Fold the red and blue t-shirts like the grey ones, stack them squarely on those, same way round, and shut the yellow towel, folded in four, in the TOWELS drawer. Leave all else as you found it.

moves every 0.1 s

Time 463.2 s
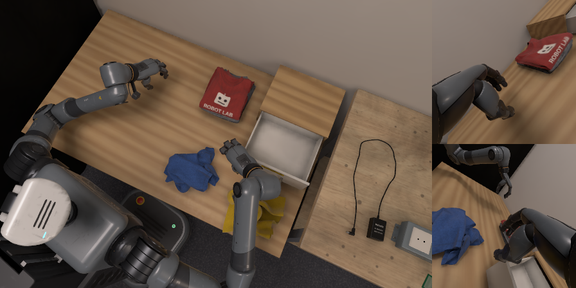C573 R517758316484595526448469580045t517516623i526577625m506577625r485578621e516747206 L448759396510599510430514430050t517486624i527420625m506420625r484420621e351762357

R500520467504485505500
R500521471503486504500
R501522475503487504500
R501521478503489503500
R501520481503490503500
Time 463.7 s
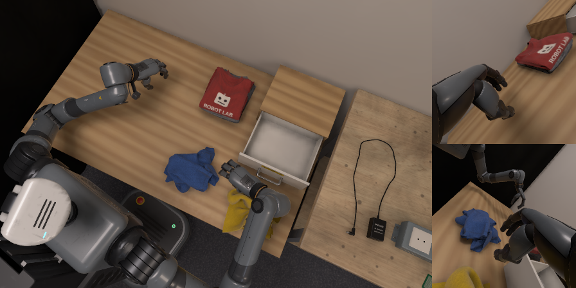C573 R517769301471592528434460563045t517516623i526577625m506577625r485578621e507754201 L448759396510599510430514430050t517486624i527420625m506420625r484420621e351762357

R501517483502492503500
R501510490501495502500
hold
hold
hold
hold
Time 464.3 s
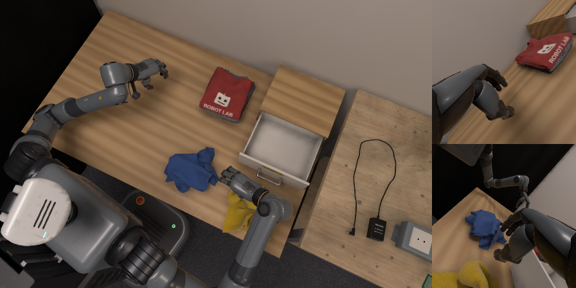C573 R517772298467590527431457558045t517516623i526577625m506577625r485578621e506756200 L448759396510599510430514430050t517486624i527420625m506420625r484420621e351762357

hold
R500501500
R501501501
hold
R500500500
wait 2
R501499500 L502500493500504500500t500495500i500505500m500505500r500505500
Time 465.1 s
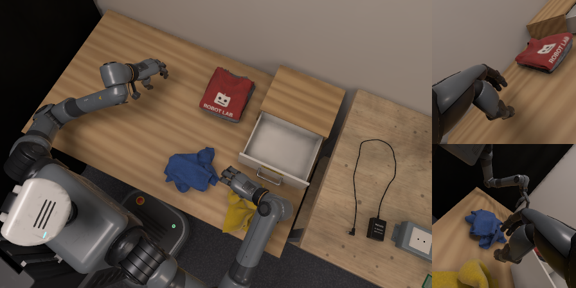C573 R517772298467590527431457558045t517516623i526577625m506577625r485578621e506756201 L448759396510599510430514430050t517486624i527420625m506420625r484420621e351762357

R503499499 L504500486500508500500
R504499498 L505500483500509500500t500495500i500505500m500505500r500505500
R504498498 L505500483500509501500t500499500i500501500m500501500r500503500
R504498499 L505500481499510501500t500493499i500504499m500502499
R505499499 L506500480499510501500t500499500i500502500m500502500
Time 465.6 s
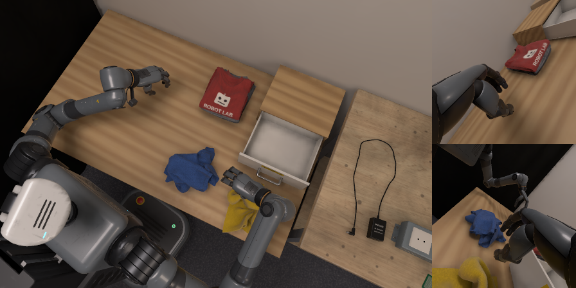C573 R519772297467590527431457558045t517516623i526577625m506577625r485578621e506756201 L451759388510599508419513443038t517480623i526426624m506426624r485426621e350762356

R505498499 L506501479499511500500t500496500i500503500m500502500
R505498499 L507500478500512500500t501490498i500506499m500504499
R505498498 L508501476500513501500t500501500i500499500m500500501
R505498498 L509501474499514501500m500499501
R505498498 L510501472499515500500i500497501
